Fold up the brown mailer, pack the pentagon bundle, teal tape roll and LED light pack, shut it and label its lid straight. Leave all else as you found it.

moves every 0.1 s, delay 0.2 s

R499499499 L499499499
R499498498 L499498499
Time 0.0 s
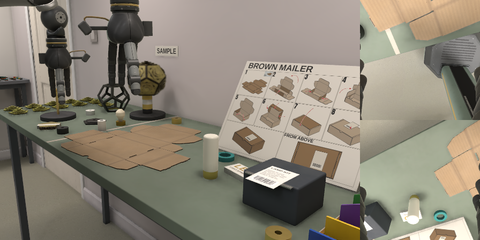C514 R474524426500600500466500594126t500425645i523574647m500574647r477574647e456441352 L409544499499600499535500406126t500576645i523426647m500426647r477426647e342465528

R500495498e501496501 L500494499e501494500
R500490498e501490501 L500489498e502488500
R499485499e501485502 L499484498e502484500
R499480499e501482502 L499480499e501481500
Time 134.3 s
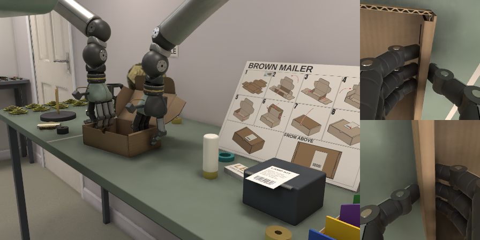C514 R480575484492599507423489562010t500493642i523521645m500521645r477521645e533464437 L433572511500600500421500561003t500513644i523492646m500492646r477492646e385459549

R498497500506500508500t500519491i500491498m500491498r500491498
R498497500507500508500m500491497
R498497500507500507500i500491498m500491497r500491497 Li500512494m500512494r500512495
R497497500505500506500t500516492i500492498m500492497r500492497
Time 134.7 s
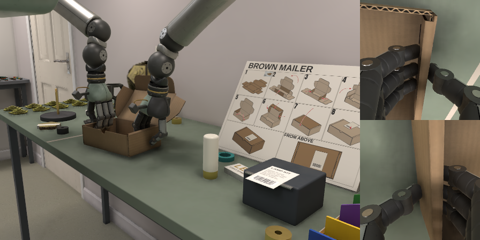C514 R481575484483598513424479561006t500496641i523519645m500519645r477519645e536464430 L433572511500600500421500561003t500514644i523493646m500492646r477492646e385459549

R498498500503500504500m500491497r500491497
R498499501i500491497
R497499501501500501500
hold
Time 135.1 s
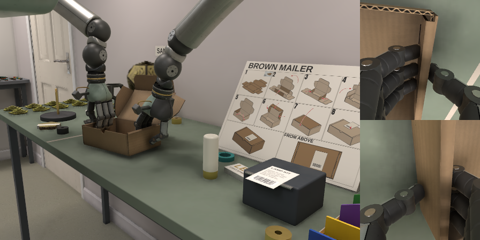C514 R481575483477596518426470560004t500498641i523519645m500519645r477519645e539465422 L433572511500600500420500561003t500514644i523493646m500493645r477492646e385459549

hold
R498499501500500499500 Lt500487495i500506498m500506498r500506498
R498500501498500497500 Lt500499500i500501500m500501500r500501500
R498501501497500496500t500514493 L500502498t500501500i500499500m500499500r500499500
R498501501497500496500
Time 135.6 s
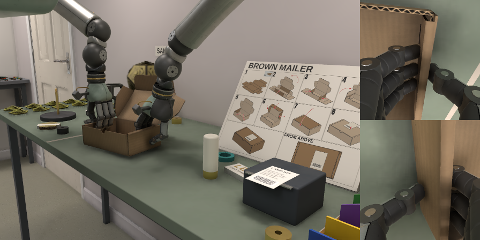C514 R481575483477596518426471560004t500498641i523519645m500519645r477519645e539465422 L433572511500600500420500561004t500514644i523493646m500492645r477492646e385459549

R498501500496500495500e494498520 L499501499t500500499i500499500m500499500r500499500
R498501500496500495500t500515492i500489496m500489496r500489496 L499497499t500500499i500498500m500498500r500498500
L499483499t500504500i500494500m500494500r500494500e500486503
R499500500499500498500 L499469498500501499500t500509500i500488500m500489500r500489500
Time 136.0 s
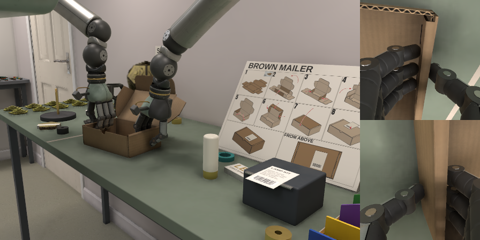C514 R481576483484598513424479562004t500497642i523519645m500519645r477519645e537465428 L434572510500600500420500561007t500516644i523492646m500491646r477491646e386459549

R500500499500500499500 L501469492500506497500t500515500i500485500m500486500r500486500
L503477485501511494500t500514501i500485501m500485501r500485501
L505488479501516490500t500513501i500486501m500486501r500486501
L506495476500520488500t500512500i500487500m500487500r500487500
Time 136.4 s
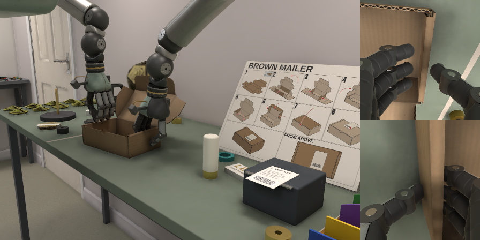C514 R481576483487599511423483562004t500497642i523519645m500519645r477519645e536464431 L434562509502600500423502564023t500524644i523482646m500482646r477482646e384452550

L506498475500521488500t500510500i500488500m500488500r500489500
L507499475500521488500i500492500m500492500
L507499474501521487500t500503500e490508501
L507498474501522487500t500501500
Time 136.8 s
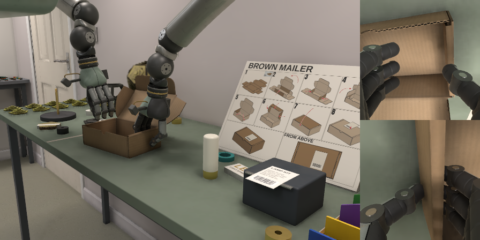C514 R481576483487599511423483562004t500497642i523519645m500519645r477519645e536464431 L437558500518598498444512582053t500538645i523466647m500466646r477466647e381453551

L506498474500522487500t500499500
L506499475500522487500
L507499475500522487500
L508499475500520487500
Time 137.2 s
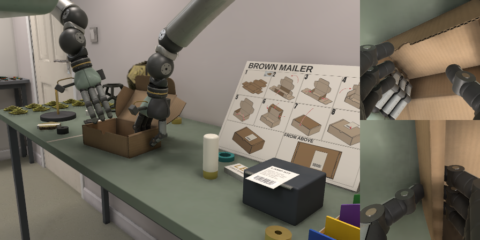C514 R481576483487599511423483562004t500497642i523519645m500519645r477519645e536465431 L441558488534593490476519595060t500540645i523462647m500462646r477463647e376457551

L509503478500516490500e496512498
L510507482500511494500
L513512485500506497500
Rt500515493r500488496 L514516486
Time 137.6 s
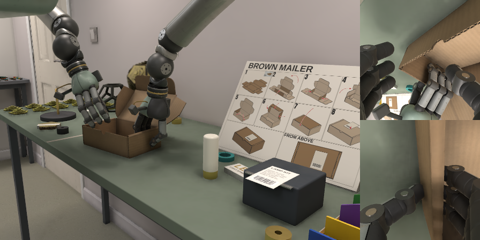C514 R481576483487599511423483562004t500497642i523519645m500519645r477519645e536465431 L445558478545587479508520598059t500540645i523462647m500462646r477463647e372463551

L514517487
L514517487
L514517488
L513516489
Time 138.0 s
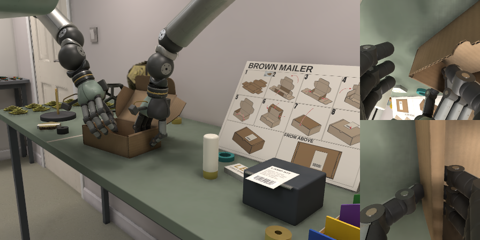C514 R481576483487599511423483562004t500497642i523519645m500519645r477519645e536465431 L451565472546585476514520597059t500540645i523462647m500462646r477463647e379470547

L512515489
L510514490e513510491
L510512491e513508491
L510508492e511507492
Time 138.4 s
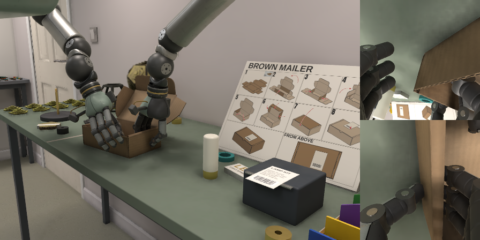C514 R481576483487599511423483562004t500498643i523519645m500519645r477519645e536465431 L457572467546585476513520597059t500540645i523462647m500462646r477463647e385477543

L508504492e510505494
L506502493e508503495
L504500496e504501498
Le501501499
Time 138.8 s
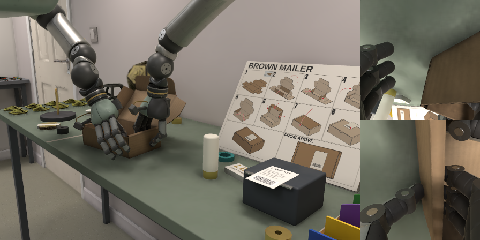C514 R481576483487599511423483562004t500498643i523519645m500519645r477519645e536464431 L462576463546585476513520597059t500540645i523462647m500462646r477463647e391480539

hold
hold
L499502500
L499505500
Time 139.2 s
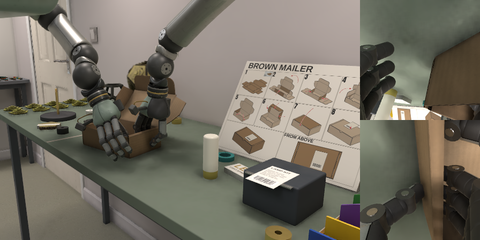C514 R481576483487599511423483562004t500498643i523519645m500519645r477519646e536464431 L463577463546585476513520597059t500540645i523462647m500462646r477463647e392481538

L500506499
L500505499
hold
L499505499499500500500t500501500
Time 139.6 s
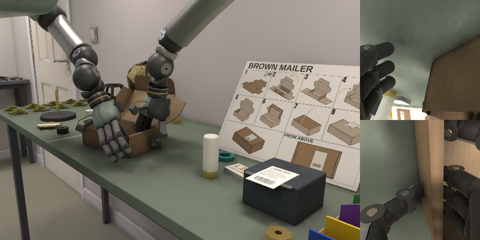C514 R481576483487599511423483562004t500497643i523519645m500519645r477519646e536464431 L463578463547585477513519597059t500539645i523462647m500462646r477463647e392482538

hold
Lt500502501
Rt500510495i500492498m500491497r500490497 L499504498
R498500501t500504498i500497499m500497499r500497499
R497500501t500499500i500501500m500501500r500501500
R497500502
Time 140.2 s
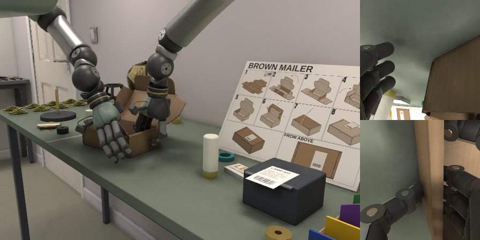C514 R481576483487599511423483562004t500497643i523519645m500519645r477519646e536464431 L463578463547585478513518597059t500539644i523462647m500462646r477463647e391482538

R496497502i500501500m500501500r500501500
R495486502t500499500i500501500m500501500r500501500
R495473501t500498499i500503500m500503500r500503500
R497465500t500493499i500507500m500507500r500507500
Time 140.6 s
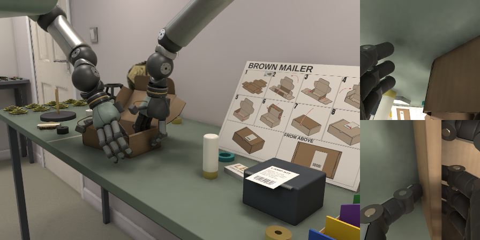C514 R481576484487599510423483562008t500495643i523520645m500520645r477520646e536464432 L463578463547585478513518597059t500539644i523462647m500462646r477463647e392482538

R501466498t500488500i500506501m500506501 Lt500502502
R505478495t500483500r500504501
R508493492t500489501m500501501r500500501e505492491
R506503494i500500501e502497496 Lt500502501
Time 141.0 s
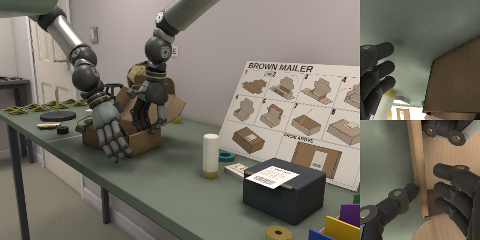C514 R480563483487599511423483562020t500488644i523525646m500525646r477525646e538458430 L463578463547585478513518597059t500539645i523462647m500462646r477463647e392482538

R503508498i500498500m500498500r500497500
R500509499r500497500
R499509499i500497500m500497500r500497500
R499509500i500497500m500497500r500497500
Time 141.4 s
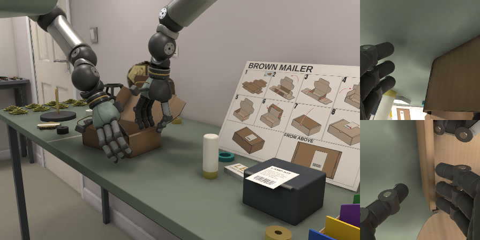C514 R483563481487599511423483562031t500477644i523526647m500526646r477525647e539457427 L463578463547585478513518598059t500539645i523462647m500462646r477463647e391482538

R500509499m500497500r500497500
R501508497i500497500m500497500r500496500
R502505497 Lt500503500
Ri500496500m500496500r500496500
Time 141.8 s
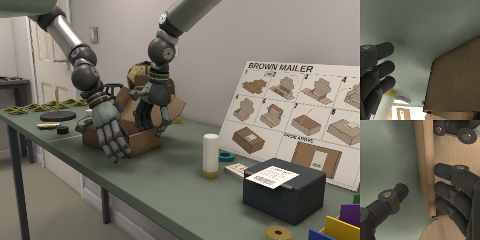C514 R482566482486598511423482562030t500477645i523524646m500524646r477524647e539459428 L463578463547585478513518597059t500539645i523462647m500462646r477463647e392482538

hold
R501501498i500496500
hold
R501500498t500498500i500499499m500499500r500500499 Lt500501500i500502500m500502500r500502500
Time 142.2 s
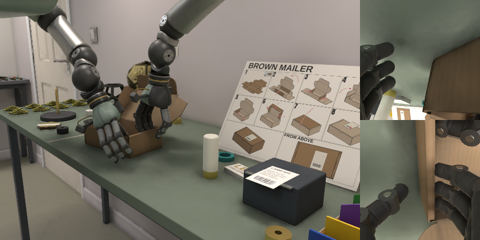C514 R482567482486598511423482562028t500477645i523523647m500523647r477522647e538459428 L463578463547585478513518597059t500540645i523462647m500462646r477463647e392482538

R501497498499500499500t500494500i500504499m500504500r500504499 Li500505500m500505500r500505500
R500492499498500498500t500491500i500508499m500509499r500510499 L498504500t500501500i500509500m500509500r500509500
R499486499498500498500t500489500i500513499m500514499r500514499 L495500502t500501500i500511500m500511500r500511500
R499482499499500498500t500488500i500514500m500515500r500514500 L492495504i500512500m500512500r500512500
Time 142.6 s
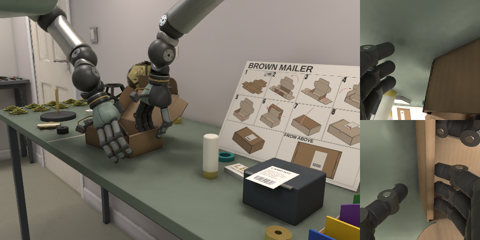C514 R483567481487599510423483562030t500475645i523524647m500523647r477523647e538459428 L463578463547585477513518597058t500539645i523464647m500464646r477464647e392482538

R501482499t500487500i500513500m500513500r500513500 L488488508t500492499i500502499m500502499r500502499e491487510
R503482500501499499500t500487500i500511500m500511500r500511500 L484480511t500489499i500501499m500500499r500501499
R505485503509498500500t500487500i500511500m500511500r500511500 L479475515t500488499i500500499m500500499r500500499
R507487507517497500500t500487500i500512500m500511500r500512500 L477471517t500500501i500504501m500504501r500504501
